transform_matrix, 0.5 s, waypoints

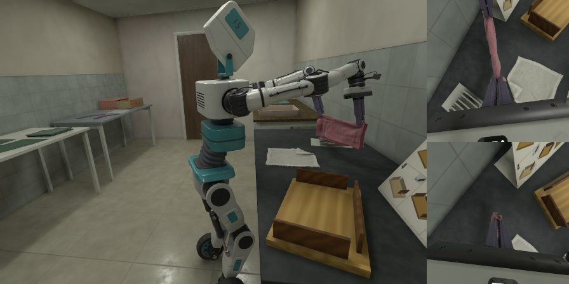R 630 -301 1058, 2 -24 -97, -100 -9 0, 4. L 609 -70 1059, 3 -44 -90, -100 -9 1, 5. Base. Camera -308 -1098 1321, 25 92 -30, 96 -28 -5
right matrix: 0.091 -0.996 0.020 0.630 -0.966 -0.094 -0.242 -0.301 0.243 0.003 -0.970 1.058; gripper: 0.004
left matrix: 0.082 -0.996 0.031 0.609 -0.893 -0.087 -0.441 -0.070 0.442 0.009 -0.897 1.059; gripper: 0.005
base: 0.000 0.000 0.000

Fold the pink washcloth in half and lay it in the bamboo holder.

right matrix: 0.093 -0.995 0.021 0.630 -0.965 -0.095 -0.245 -0.301 0.246 0.002 -0.969 1.057; gripper: 0.002
left matrix: 0.080 -0.996 0.034 0.610 -0.895 -0.086 -0.437 -0.067 0.438 0.004 -0.899 1.059; gripper: 0.007
base: 0.000 0.000 -0.003
